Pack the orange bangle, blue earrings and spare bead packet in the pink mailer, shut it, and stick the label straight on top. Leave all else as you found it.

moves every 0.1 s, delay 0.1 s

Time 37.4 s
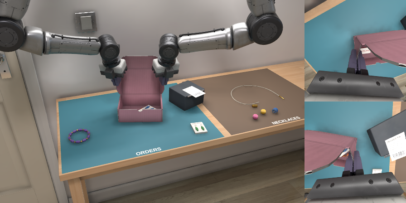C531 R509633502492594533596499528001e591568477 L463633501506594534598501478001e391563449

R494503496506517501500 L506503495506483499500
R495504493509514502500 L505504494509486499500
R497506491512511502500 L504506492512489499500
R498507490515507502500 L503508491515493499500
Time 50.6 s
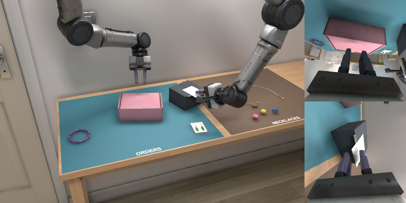C531 R548649506443537574477407530024e607558484 L485640515501582443600500503024e431571488

R498496502
Re501498504
hold
hold
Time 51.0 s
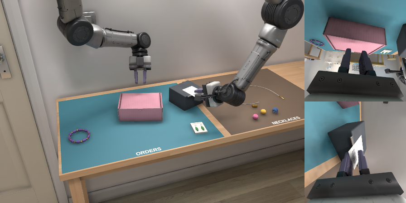C531 R547648506443537574477407529009e607558485 L485640515501582443600500503024e431571488

hold
hold
hold
L500500500
hold
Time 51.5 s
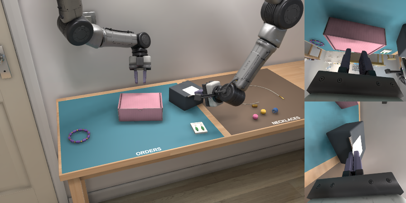C531 R547647506443536574478407529000e607558485 L485640515501582443600500503024e431571488

hold
R499494501
R497486503
R496479505
R496477505
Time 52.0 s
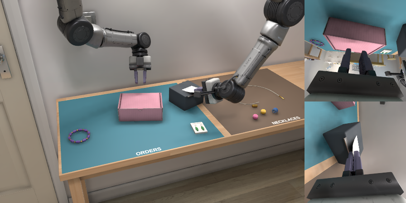C531 R546642508444537574477407530000e611554486 L485640515501582443600500503024e431571488

R494474502500501499500
R487473499499504499500
R472484494497508500500
R459498490496512499500e477522490
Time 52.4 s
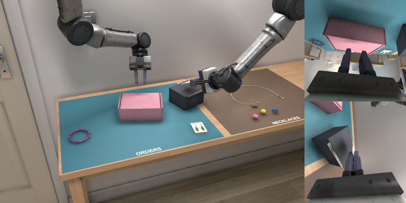C531 R542633508447539575477408532000e616551486 L485640515501582443600500503024e431571488

R451505488496514499500e465529487
R452505489496514498500e461529484
R454505489496514498500e458528482
R453505489495514499500e455526482
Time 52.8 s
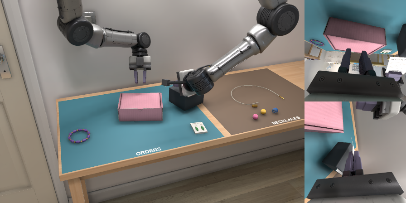C531 R521634503464545582483411542000e603561480 L485640515501582443600500503024e431571488

R452504489495515499500e451523481
R453503490496515498500
R453502491496514498500
R453502491495513499500
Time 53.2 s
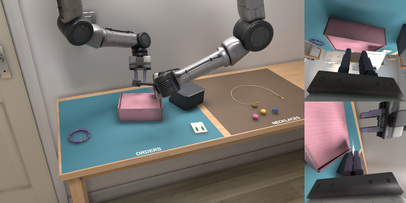C531 R498636498487552585492414551000e576573469 L485640515501582443600500503024e431571488

R461501493496511499500
R472500495497508499500
R486500497498504499500
hold
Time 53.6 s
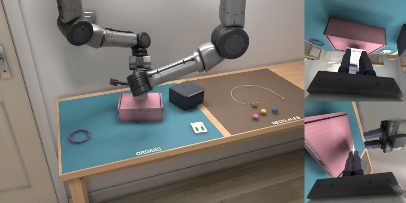C531 R485636495497556583498417556000e561576465 L485640515501582443600500503024e431571488

hold
hold
R500508501
R499515501
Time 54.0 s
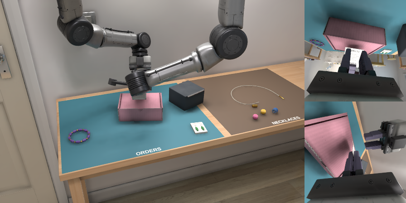C531 R485638495498556583498417556000e559576464 L485640515501582443600500503024e431571488

R499516499e491501503
R499513497 L500501498
R501512496 L500506489
R500511494 L500511478
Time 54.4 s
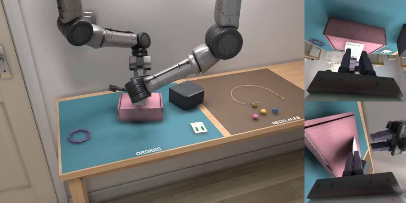C531 R485644495498556583498417556000e556576464 L485641513501582443600500503024e431571487

R500511494 L500514473
R500510496 L501515475
R500506498 L501515483
R500502499500500500514 L500513491
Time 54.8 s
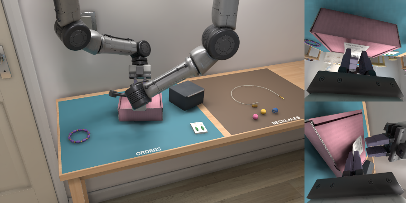C531 R485648492498556583498417556000e553576463 L485647503501582443600500503024e431573480

L500507498
R500499501
R500497500 L500502500
R500497500
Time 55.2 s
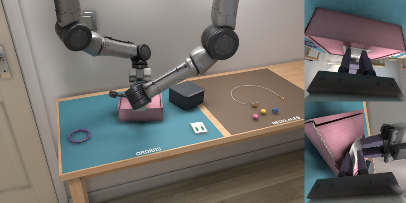C531 R485647493498556583498417556014e553576463 L485649502501582443600500503024e431573480

R501498500
hold
hold
R500500500
R500500498
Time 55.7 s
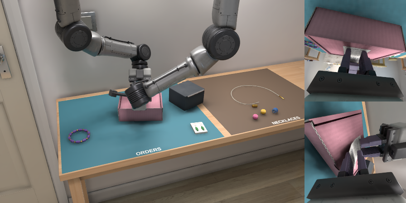C531 R485647493498556583498417556014e554576463 L485649502501582443600500503024e431573480

R500499491
R501499482
R501500473
R501504470
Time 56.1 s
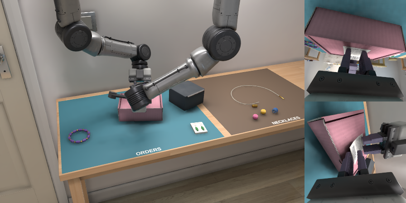C531 R485647487498556583498417556014e554576461 L485649502501582443600500503024e431573480

R501513474
R501521482 L500502499
R501522494 L500502492
R500518503 L501503483
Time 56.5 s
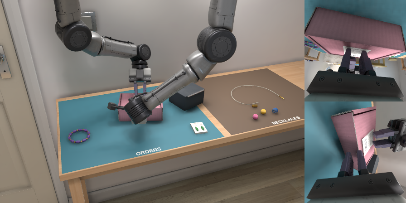C531 R486654478498556583498417556014e546575455 L485649502501582443600500503024e431573479

R500510505 L501503476
R500506503 L500503472
L500503472
L500503473
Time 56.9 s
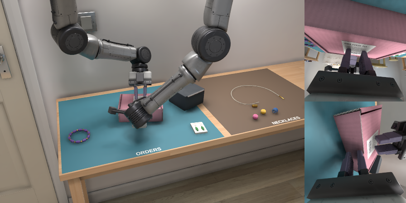C531 R486657478498555583498417555014e544574455 L486649492501583444600500503024e428574473

L500502475
L500502476
L500502485
hold
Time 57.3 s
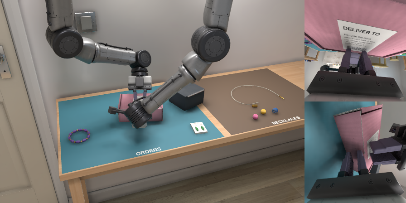C531 R486657479498556583498417556014e544574455 L486649485501583444600500503024e426575467

hold
R501495492 L497488499500500500540e490498500
R503489484500500500540 L493475501503500500540
R508480480500500500540 L484469508510500500540
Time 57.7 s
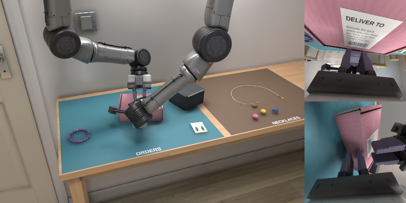C531 R486654475498556583498417556014e546574453 L484644484501584445600500503028e422574466

R516472483500500500540e536501495 L476469513515500500540
R522466486500500500540 L472469516518500500540
R524463489500500500540 L471470516519500501540
R524463490501500500540 L476475513516500501538
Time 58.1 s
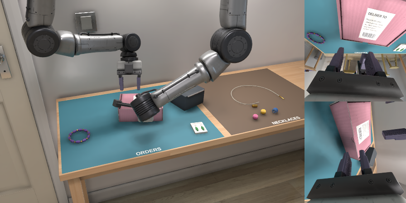C531 R495640469498556583498417556033e564574451 L473631490501595468600500503064e405570462

R523465491501500500540 L482481511512500500500
R520471492500500500540 L490490507507500500500
R514478494501500500540 L496497503
R508488497501501500534
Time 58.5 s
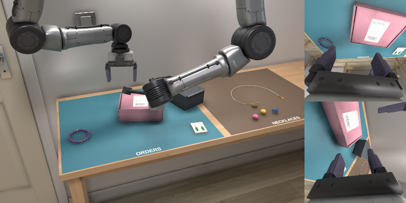C531 R502629466498556583498417556064e575572450 L468626493501598479600500503093e399568460

hold
R500500500500500500500
hold
hold
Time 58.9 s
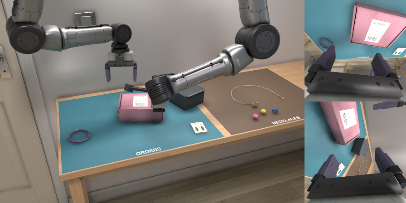C531 R504627465498556583498417556094e578571449 L468626493501598479600500503093e399568460

hold
hold
hold
hold
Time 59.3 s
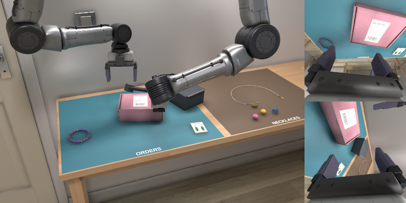C531 R504627465498556583498417556094e578571449 L468626493501598479600500503093e399568460

hold
hold
hold
hold
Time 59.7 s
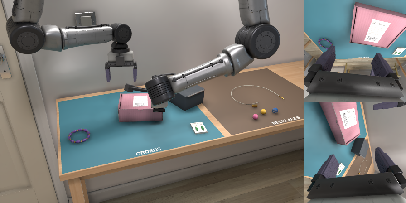C531 R504627465498556583498417556094e577571449 L468626493501598479600500503093e399568460

done
